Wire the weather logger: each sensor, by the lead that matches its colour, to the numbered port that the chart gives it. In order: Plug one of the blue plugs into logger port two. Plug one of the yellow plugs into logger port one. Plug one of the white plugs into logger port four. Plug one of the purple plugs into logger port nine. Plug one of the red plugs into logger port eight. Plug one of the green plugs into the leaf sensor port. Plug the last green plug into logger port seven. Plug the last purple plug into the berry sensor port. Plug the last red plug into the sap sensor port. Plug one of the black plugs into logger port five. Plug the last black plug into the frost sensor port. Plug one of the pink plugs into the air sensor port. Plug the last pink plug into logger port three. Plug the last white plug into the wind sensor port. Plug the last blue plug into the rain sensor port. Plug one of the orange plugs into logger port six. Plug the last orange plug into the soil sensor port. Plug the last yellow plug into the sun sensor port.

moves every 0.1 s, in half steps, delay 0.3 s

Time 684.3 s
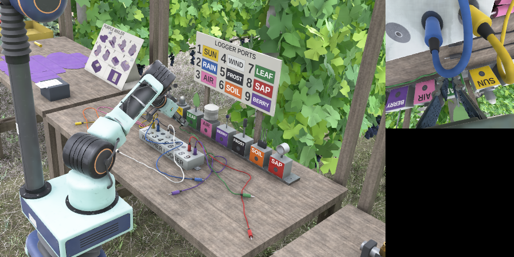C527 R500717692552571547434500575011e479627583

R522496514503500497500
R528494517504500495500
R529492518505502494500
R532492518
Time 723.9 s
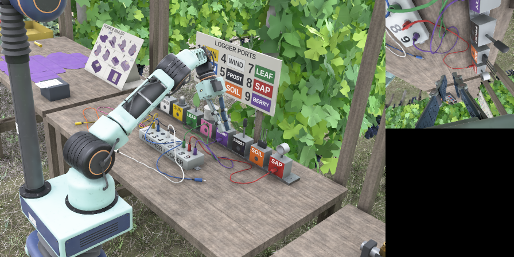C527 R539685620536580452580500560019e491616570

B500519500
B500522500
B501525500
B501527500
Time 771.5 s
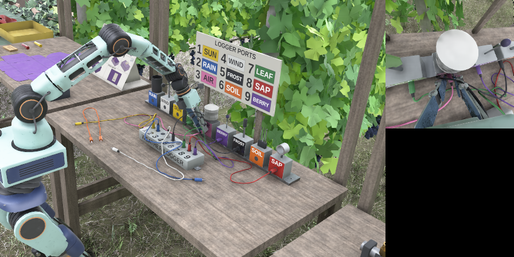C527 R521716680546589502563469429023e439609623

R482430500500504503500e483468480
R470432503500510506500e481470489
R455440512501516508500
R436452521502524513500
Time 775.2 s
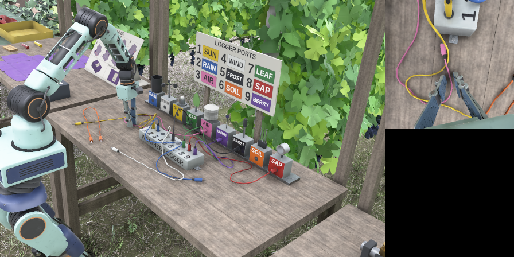C527 R441726702509599495454500411022e415600642

R498504499500500500479
hold
hold
hold
hold
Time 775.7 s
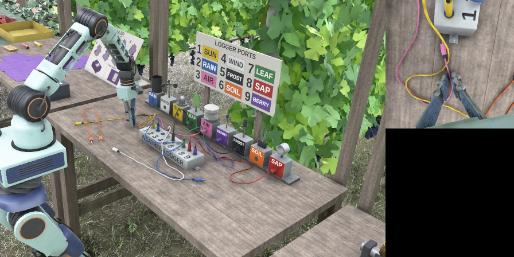C527 R441726702509599495454500411012e415600642

hold
R500492500
R497482497
R494466495
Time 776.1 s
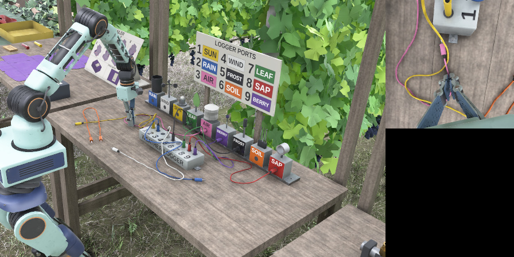C527 R441726702509599495454500411002e415600642

R491452492
R489440491
R488438489499502502500
R485442487499504502500
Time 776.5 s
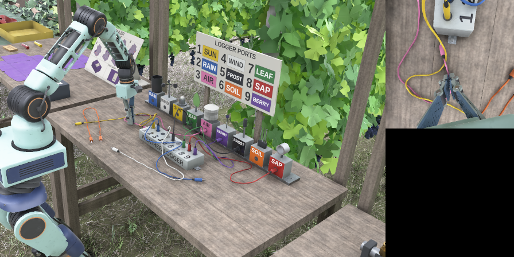C527 R440722702509599495454500411002e414597640

R479452484499508502500
R469468478500514500500
R460484470500520500500
R454498465497526500500
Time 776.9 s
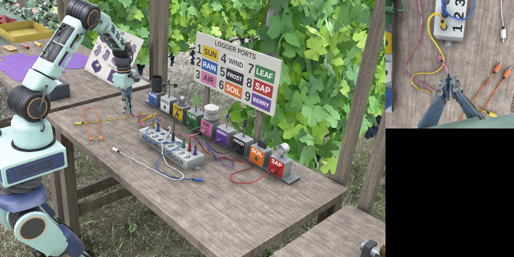C527 R437709699509599495452500412002e410589634

R451508468497528500500
R456522478500522500500e486494498
R464534490500514500500
R472548502499508502500
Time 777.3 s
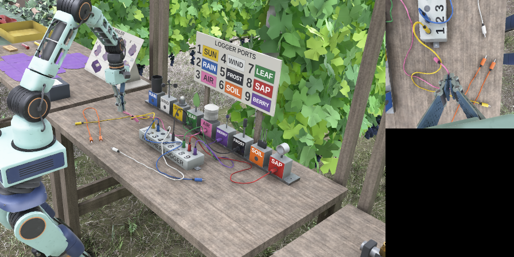C527 R429705693508599494440500420002e403583630

R477556512
R483556514
R485550514
R491538511
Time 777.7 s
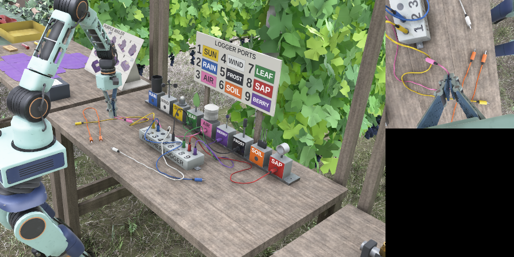C527 R421712690507599492431499428002e401584632

R493522508501500498519
R497510503
hold
hold
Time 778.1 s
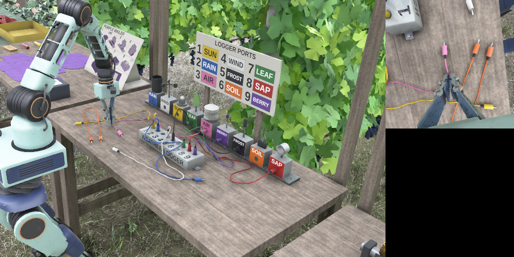C527 R417723693507599492431499428002e402590639

hold
hold
R500498500
R500490500
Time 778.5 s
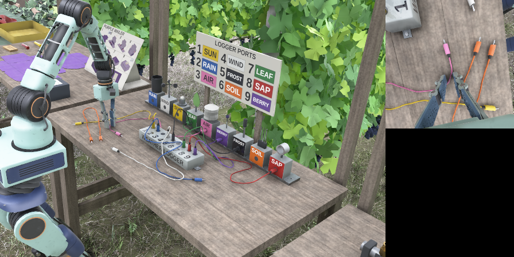C527 R417724694508599492430500428021e402590640

R500480500
R500464500
R500450500
R500442500
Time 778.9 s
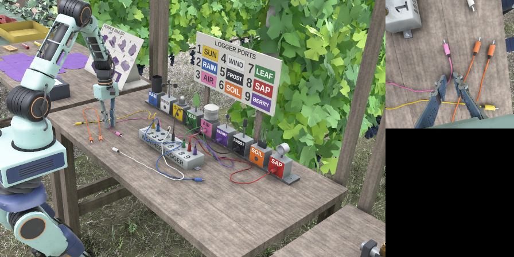C527 R417723694508599492431500428021e401590640

R500444500e497478470
R500458500
R500474500
R500488500
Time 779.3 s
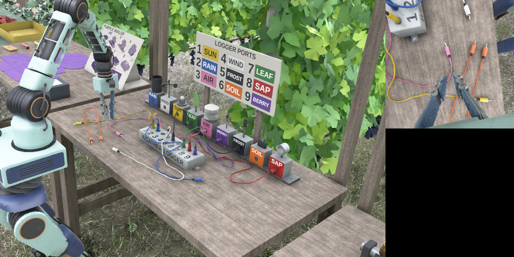C527 R417713693508599493431500428021e399585635

hold
hold
hold
R500494500500500500506
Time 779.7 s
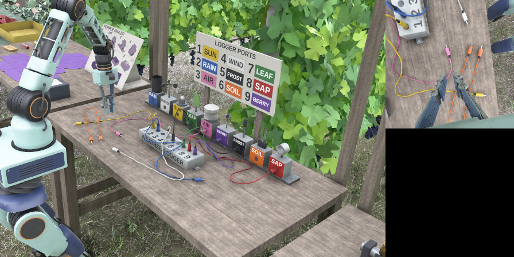C527 R417706693508599492431500428021e399582631

R500486500500498500500
R500480500497490500500
R500478500494480500500
R500482497491466498500
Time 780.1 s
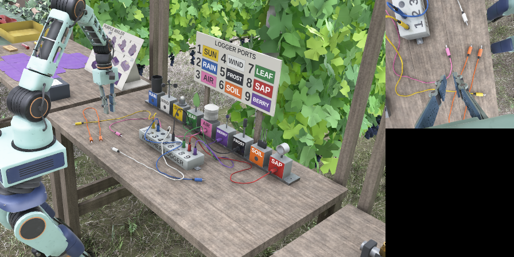C527 R417706693508599492431500428024e399582631

R500490497489452498500
R500500497483438498500
R500510497480430499500
R500516494477426499500
